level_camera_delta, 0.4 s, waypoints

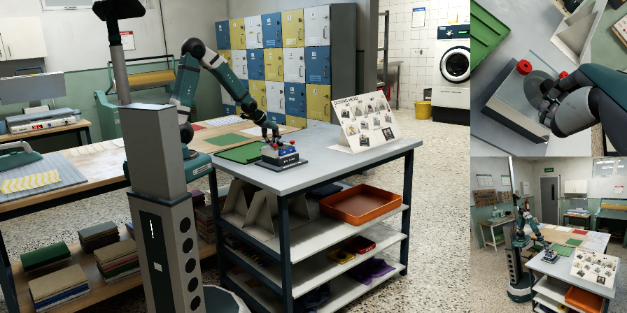R 131 506 1812, 0 100 0, 88 0 48, 0, tips 17 47 118, 23 58 123, 6 63 124. Base. Camera 624, -2 29 96, 100 8 0

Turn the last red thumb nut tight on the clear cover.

R515500460500511500522t499481506i501508503m500502502 B500500500
